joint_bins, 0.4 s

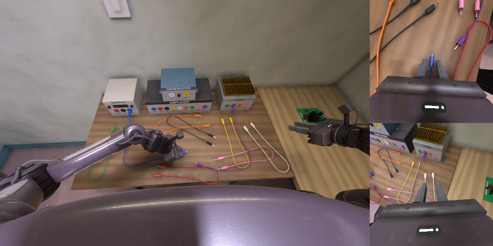R joints 39 120 -82 119 -2 18 76, 385 -456 987, 65 30 -70, 42 -91 0, 24. L joints 30 38 -65 103 -52 -28 44, 372 0 800, 9 -49 -87, -98 -19 1, 24. Torso joints 779. Base. Camera 122 -6 1475, 53 -3 -85, -6 -100 0

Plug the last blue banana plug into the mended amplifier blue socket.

128 128 128 128 128 128 128 56 127 128 127 128 131 127 126 1 128 128 128 128
